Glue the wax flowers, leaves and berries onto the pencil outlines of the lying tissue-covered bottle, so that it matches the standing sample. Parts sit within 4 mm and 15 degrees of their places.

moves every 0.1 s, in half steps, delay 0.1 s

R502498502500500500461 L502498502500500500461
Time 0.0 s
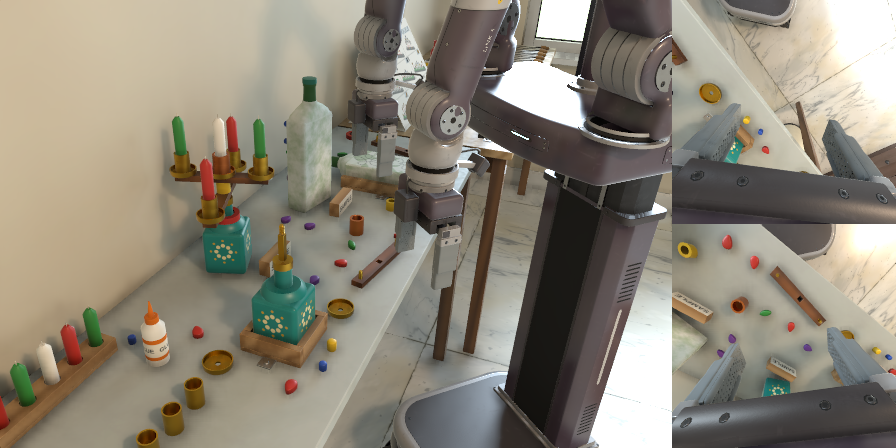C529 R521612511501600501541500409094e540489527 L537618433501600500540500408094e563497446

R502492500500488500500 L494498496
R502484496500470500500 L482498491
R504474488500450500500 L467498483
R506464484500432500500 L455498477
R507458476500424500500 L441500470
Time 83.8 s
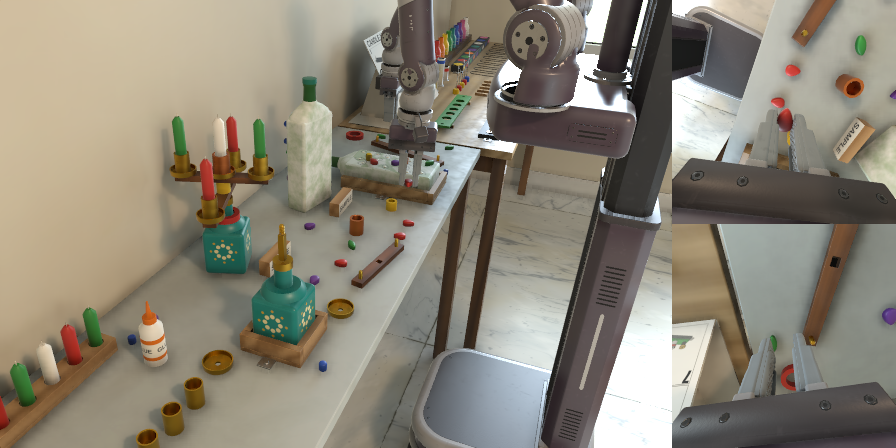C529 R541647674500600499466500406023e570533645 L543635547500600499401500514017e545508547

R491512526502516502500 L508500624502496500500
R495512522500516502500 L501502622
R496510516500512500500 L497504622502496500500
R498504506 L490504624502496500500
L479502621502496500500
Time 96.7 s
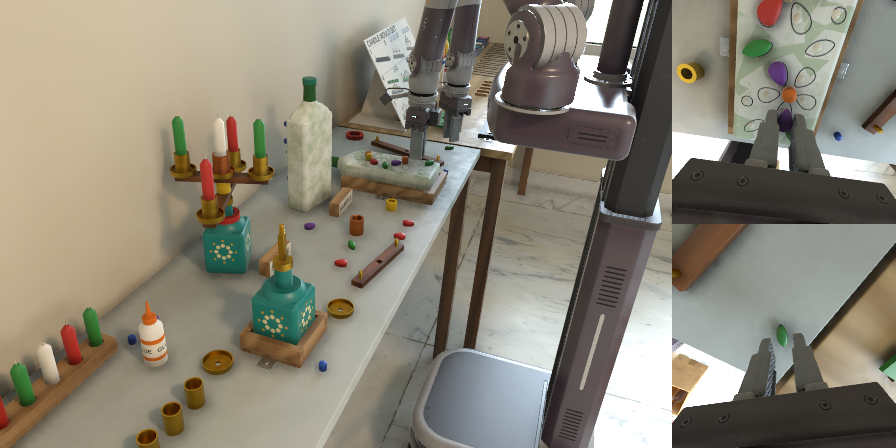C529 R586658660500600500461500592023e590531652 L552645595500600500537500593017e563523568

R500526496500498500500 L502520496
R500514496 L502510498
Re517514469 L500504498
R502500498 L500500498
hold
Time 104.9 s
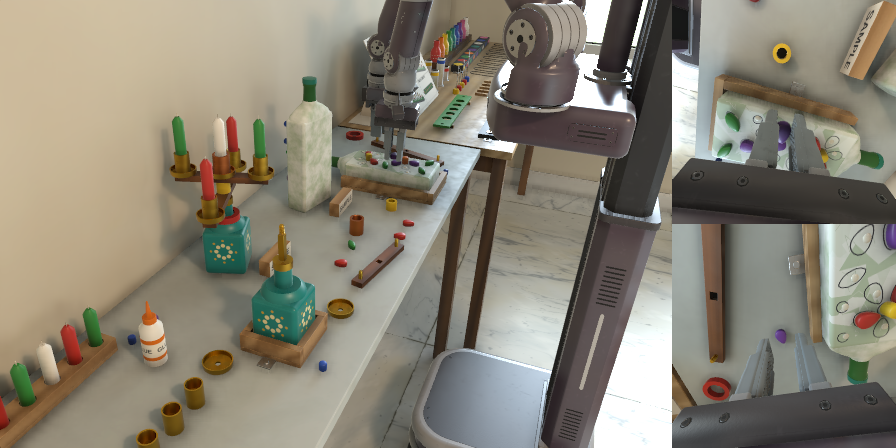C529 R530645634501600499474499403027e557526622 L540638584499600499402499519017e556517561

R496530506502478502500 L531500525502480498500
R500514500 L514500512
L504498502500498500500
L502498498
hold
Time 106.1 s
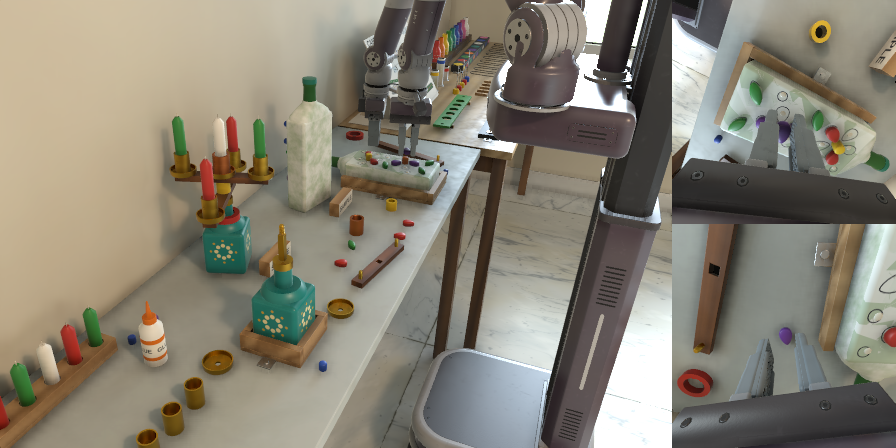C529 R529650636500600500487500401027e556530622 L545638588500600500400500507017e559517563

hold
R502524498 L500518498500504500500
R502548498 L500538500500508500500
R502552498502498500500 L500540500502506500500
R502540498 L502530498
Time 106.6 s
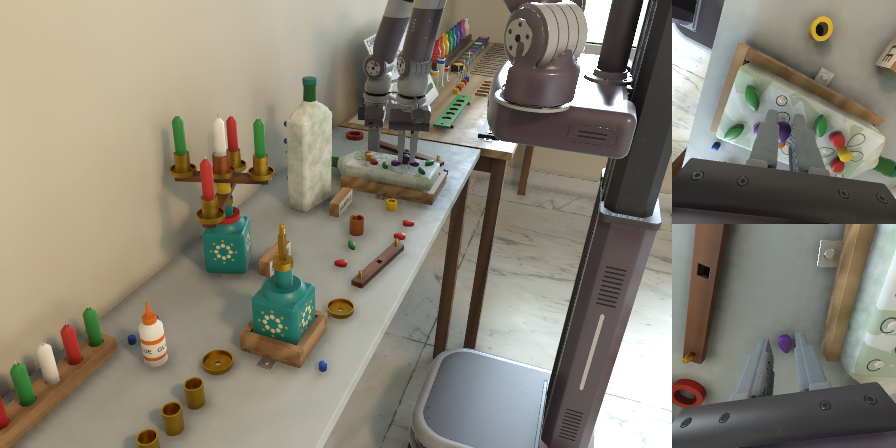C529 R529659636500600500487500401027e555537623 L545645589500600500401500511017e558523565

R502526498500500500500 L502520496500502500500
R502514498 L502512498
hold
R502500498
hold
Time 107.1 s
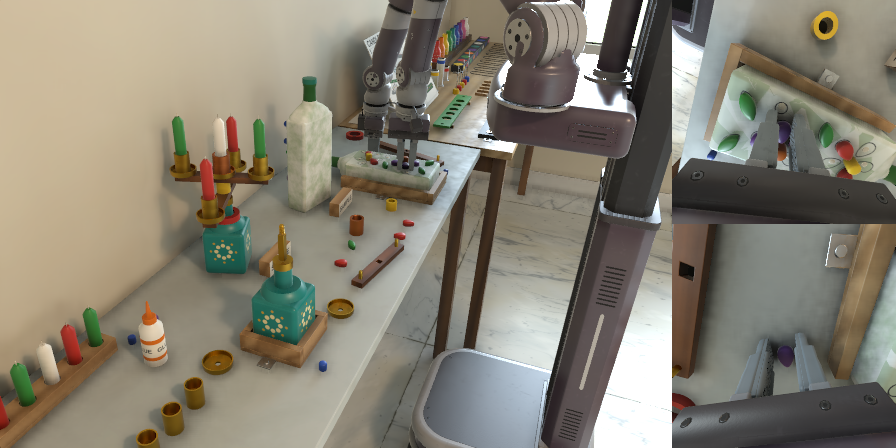C529 R529663636500600500487500401027e554541623 L545648588500600499401500512017e557525566

hold
R500498498500500500486 L500500498502500500510
L500500498502500500505
hold
L502498498
R502494498500500500494 L502494498
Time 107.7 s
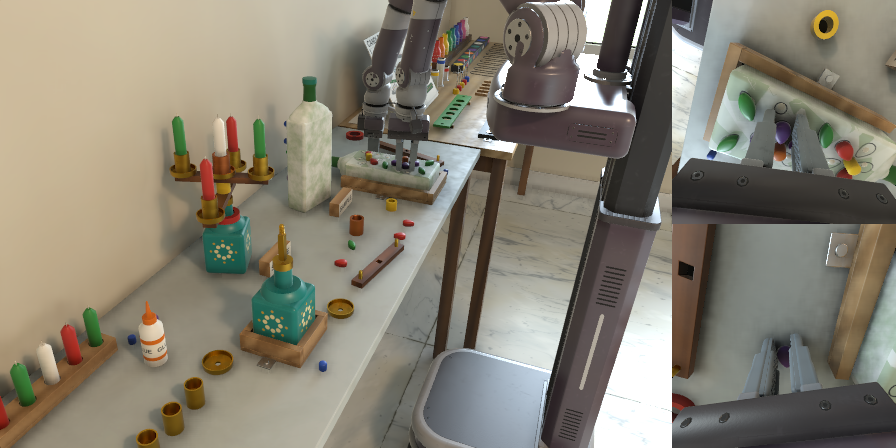C529 R529663636500600500487500401017e554541623 L545648588500600500401500511022e557526566

R502478498 L502478498
R502458498500498500500 L500460494500496500500
R504444494502488500500 L499460474500482500500
R510436486502476500500 L497468452500464500500
R519432471500464500500 L494478432500444500500
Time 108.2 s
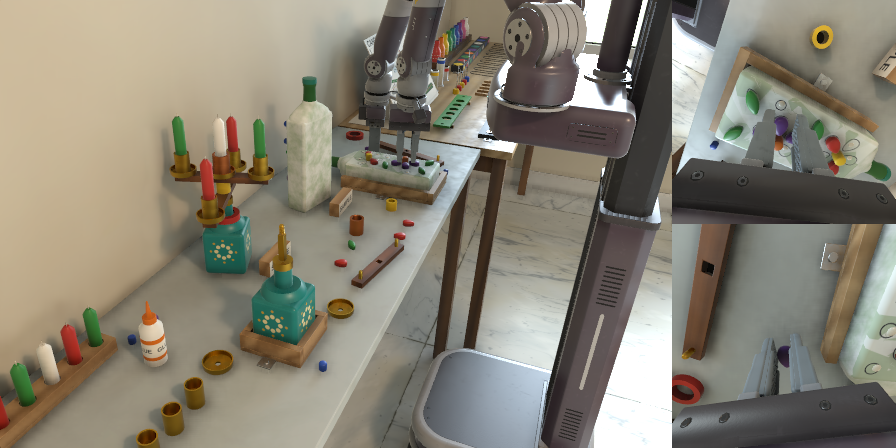C529 R530652635500600501497501400017e556530622 L545640584500600501400500497022e557517561

R531434457500454498500 L494488416498430500500
R542446443500448498500 L493498410498426500500
R550462433500448498500 L493506410500424500500
R554476426500450498500 L493516412500424500500e471508461
R556486426498448498500e505484474 L494524418500424500500e479520453
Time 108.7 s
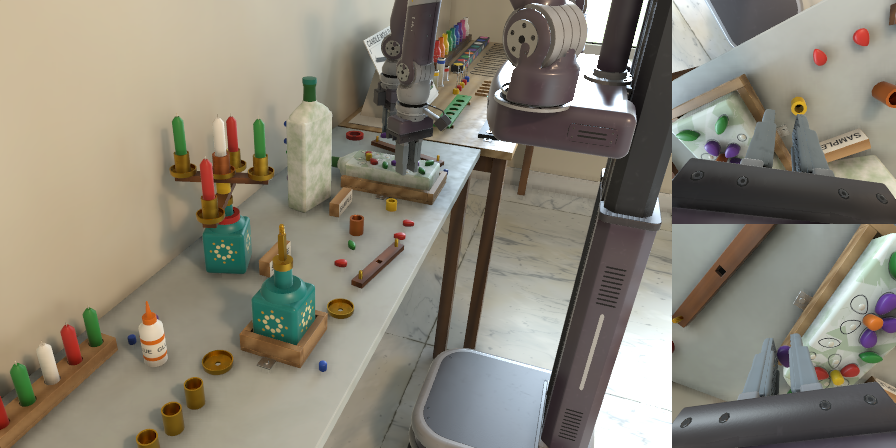C529 R541639619500600501542501409017e561515612 L543641560500600500425500433022e551514551

R552494432498448498500e496488484 L496530428500424500500e487530450
R546496441500450500500e490492484 L496534440500428500500e493534454
R537498451502458500500e491494482 L499534456500438500500e493534466
R527498463500468498500 L501528470500452500500
R513498480500482498500 L502516484500474500500
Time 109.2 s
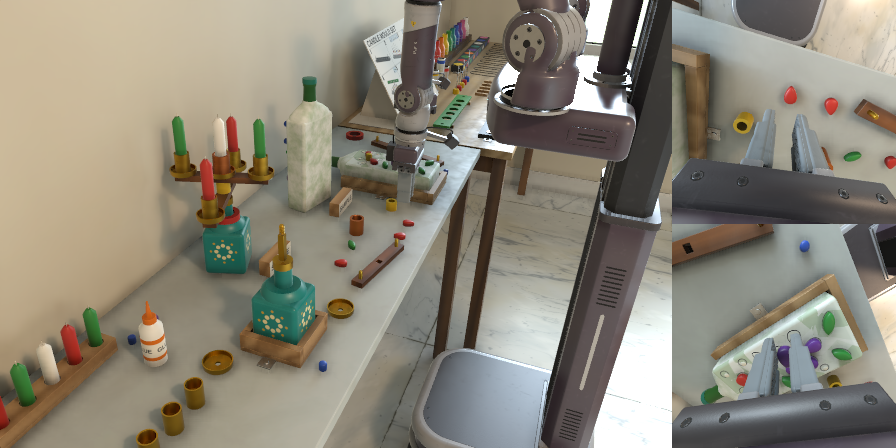C529 R552638606500600500574500432017e559511605 L542649547500600500474500403022e549521541

R506500494500494500500 L502504494
Re524504495
Re526502497
Re524504495
Re524504495
Re526504495
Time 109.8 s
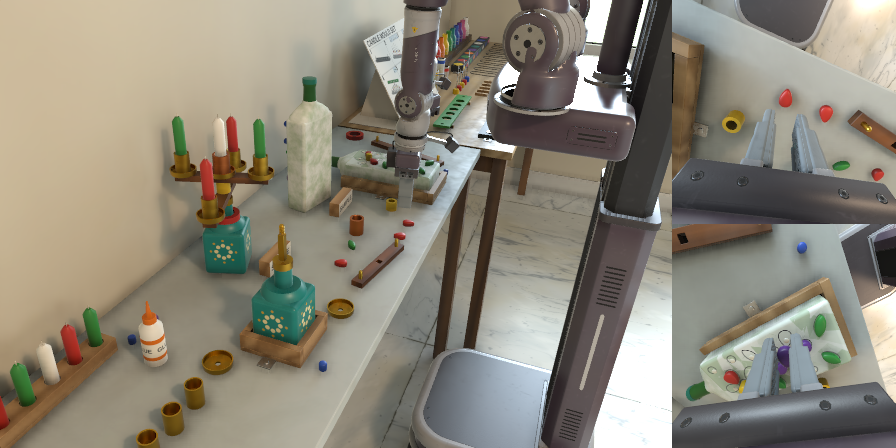C529 R553638604500600500577500436017e559511603 L542650546500600500481500402022e549523539

R502500500 L502498500
Re526504495
R502498500
Re528504495 L502500500
Re528504495
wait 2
R502518500 L502524498500500500505
R502538500500498500500 L502548498
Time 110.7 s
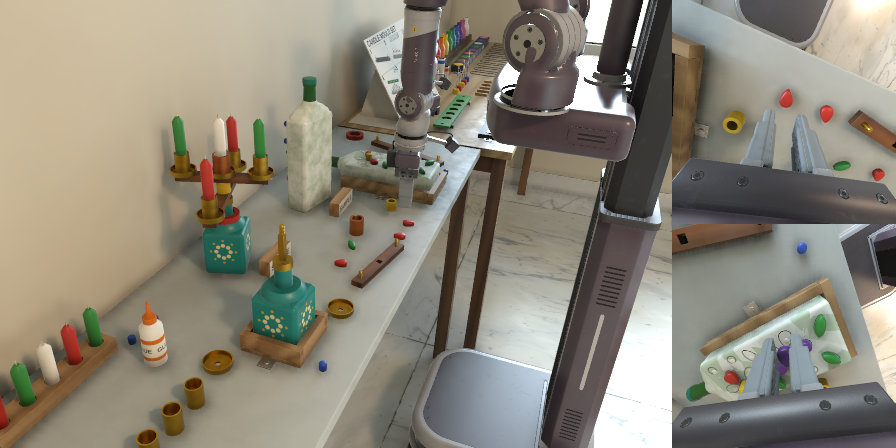C529 R553640604500600500577500436017e558513603 L542652546500600500481500402024e549526539

R500538500 L500550500
R500530500 L500540500
R502520498 L502526498
R502512498 L502514498
L502506500
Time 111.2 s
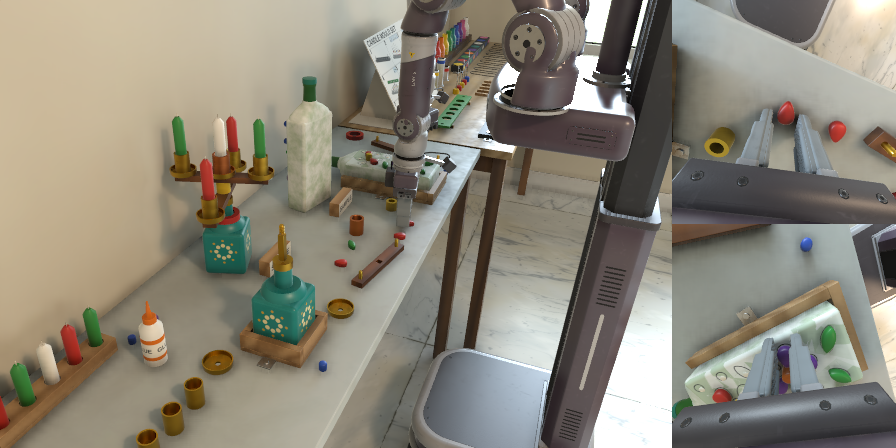C529 R553648604500600500577500437017e555520604 L542662546500600500481500402027e549536539

hold
hold
hold
R502500500500500500510 L502498498500500500486
R502500500500500500506
hold
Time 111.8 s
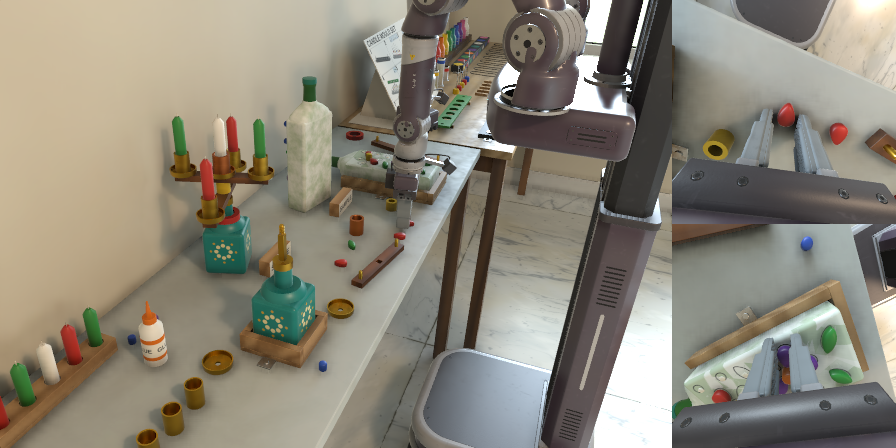C529 R553648605500600500577500437027e555521604 L542663545500600500481500402017e549536539

R502500498
R502488498 L502488500
R502468498 L502468500500500500494
R506460502500498502500 L500448504500502500500
R514466506500494500500 L494432512500504500500
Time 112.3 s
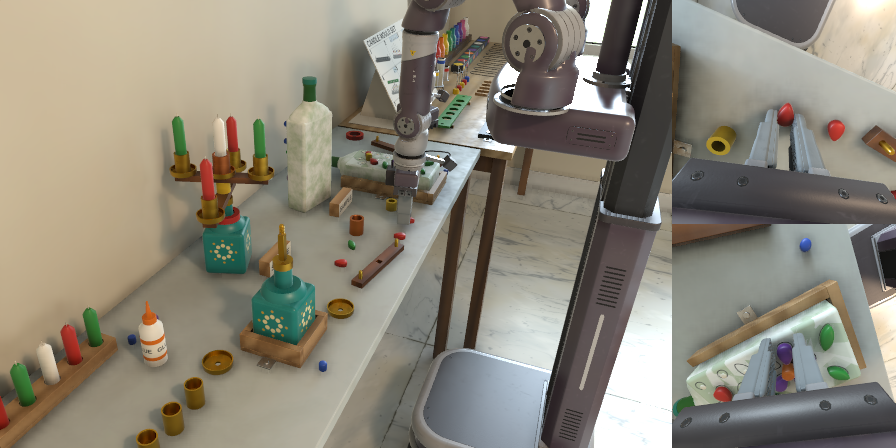C529 R553644604500600500578500437023e557515604 L542658546500600500481500402017e550530539

R522476509500492500500 L489430526500504500500
R528484513502492500500 L481438545498506500500
R532490515502492500500 L476446559498506500500
R539496517500490500500 L466454577500506500500
R545498519500488500500 L461462591500508500500
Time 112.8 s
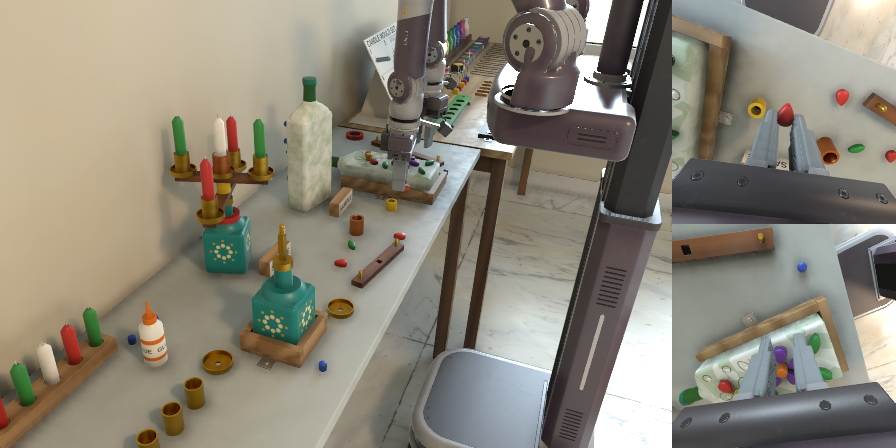C529 R560639608500600500582500443023e561511608 L537641557500600500476500403017e548515547

R549506519500486498500 L457472601500508500500
R545512521500486498500 L455482605500508500500
R541520519502488500500 L453490605502508500500
R537526517502488500500 L453494605502508500500
R530530513502488500500 L459498597502508500500
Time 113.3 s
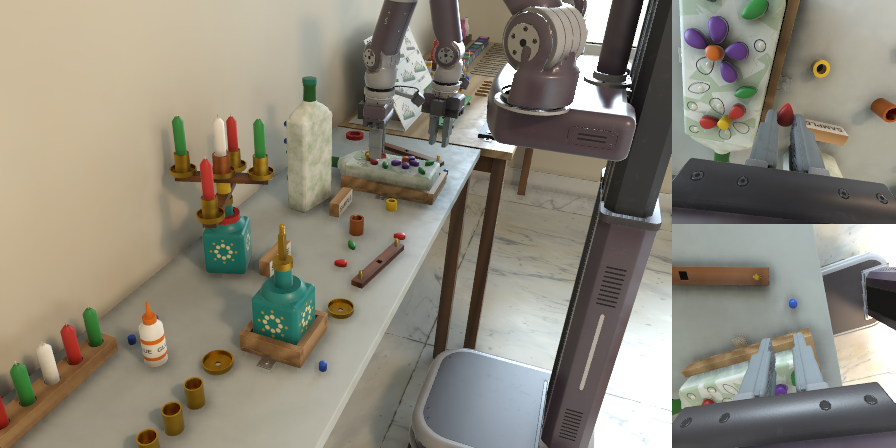C529 R571642613500600500589500454023e563517618 L524636585501600499469499405017e547521557

R524530509500488500500 L464504585502508502500
R518526505500488500500 L472510567502508502500
R514520502502492500500 L479514549
R508510500502496500500 L487510524502502500500
hold
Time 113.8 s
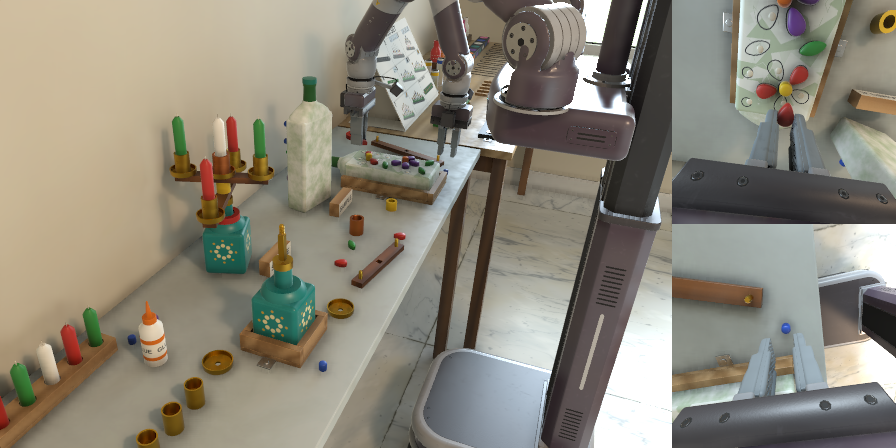C529 R577650616500600500593500462023e563524623 L516638605500600499464499407017e545533564

hold
hold
Le494486508
Le494486508
hold
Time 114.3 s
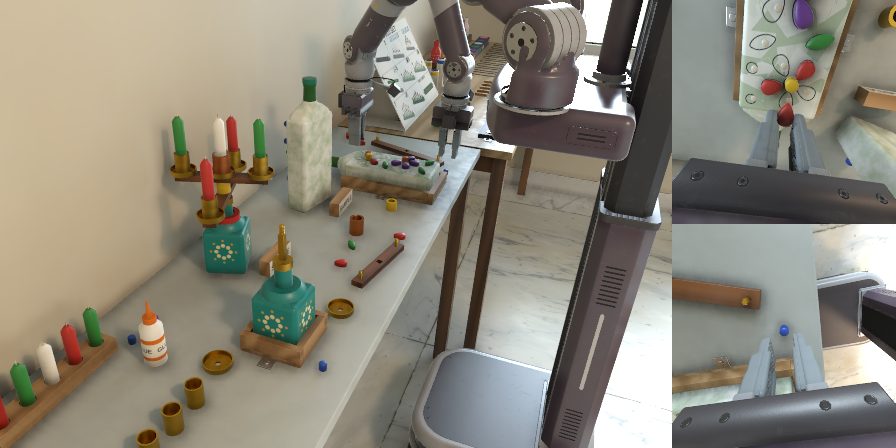C529 R577650616500600500593500463023e563524623 L515639605500600499463500407017e545533564

R500498498 L502498498
hold
R500498498
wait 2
R502524496 L500518498
R502548496 L500536498502502500500
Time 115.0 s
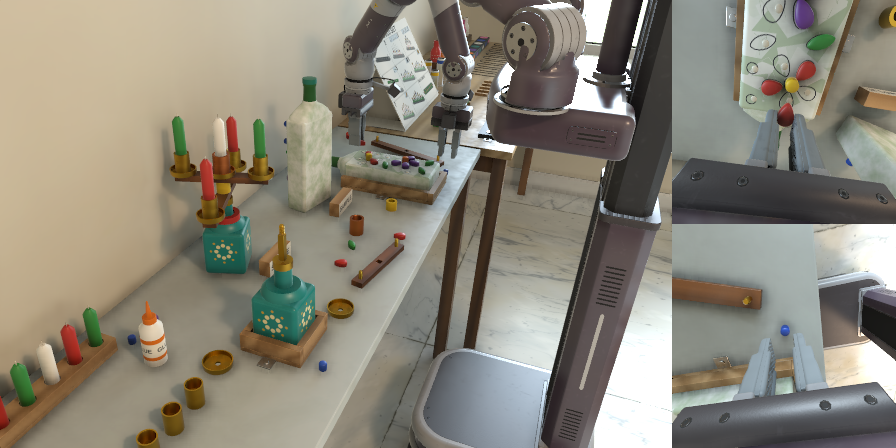C529 R576652616500600500593500463023e562527623 L515640605500600499463500407017e544534565

R502550498 L500538496
R500538498 L500528498
R502526498 L502520498
R502514498 L502512496500500502500
R502504498 L502504498
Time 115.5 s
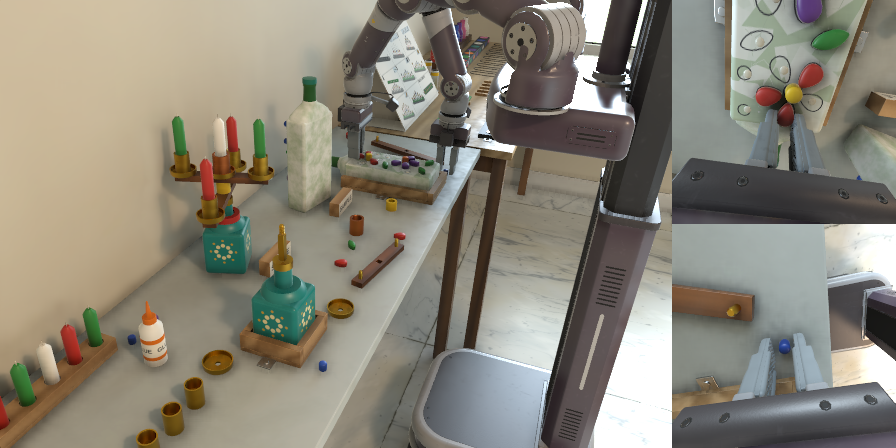C529 R576662616500600500593500463023e560537624 L515648605500600500462500407017e544540566

L502500498
hold
hold
R500498498500498500486 L500500498500500500510
L500500498500500500505
R500500498500500500496
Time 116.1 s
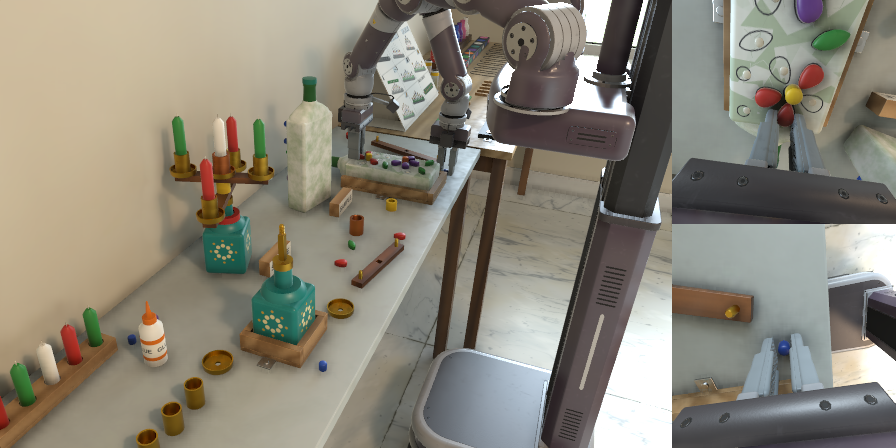C529 R577662616500600500593500463012e560537624 L515648605500600500462500407027e544541566

hold
R502488498500500500496 L502488496
R502468498 L502468496
R500454498500498500500 L504456488
R496452496500496500500 L511460472500498500500
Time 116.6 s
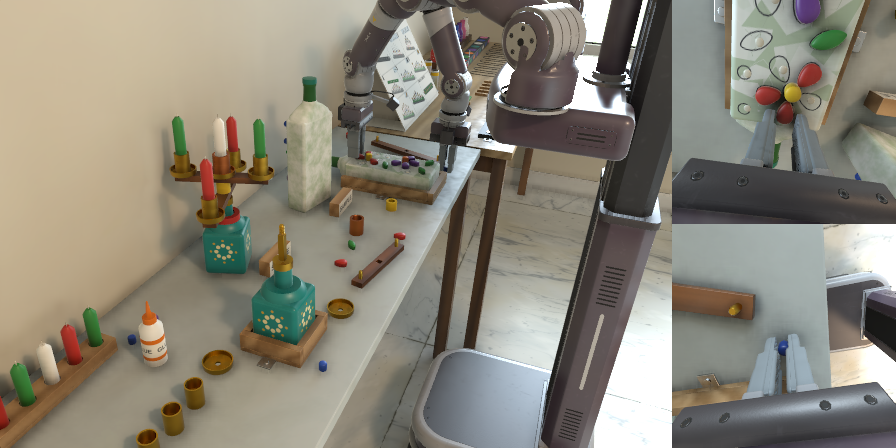C529 R577658616500600500593500463012e561531623 L515644605500600500462500407022e544535565

R488452496500492500500 L515468454500496500500
R474450499500488500500 L516476438500494500500
R460452499500486500500 L518482423500494498500
R452458497500484500500 L519486409500492498500
R446466498500484500500 L519490397498490500500
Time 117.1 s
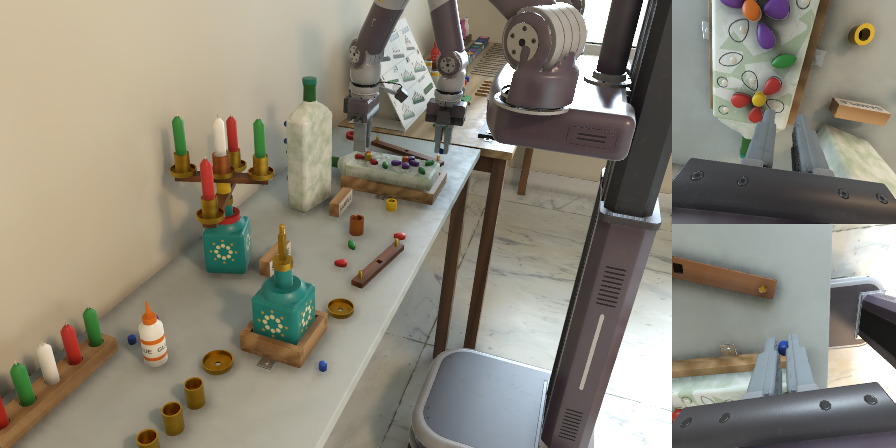C529 R570645616500600500596500473012e563517618 L519637589500600501467501406022e545521556

R440474498500486500500 L519492389498490500500
R438482498500486500500 L517494387498492500500
R438486498500484500500 L513496386498492500500
R438488500500484500500 L509500386498490500500
R436490500500486502500 L505502386498490500500
